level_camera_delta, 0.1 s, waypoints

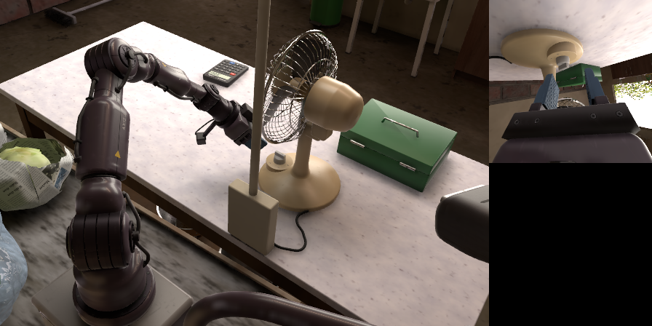R 51 727 920, 66 74 14, -21 0 98, 46. Camera 833, 2 66 75, 100 -3 0

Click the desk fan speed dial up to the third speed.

R519523496503501486500
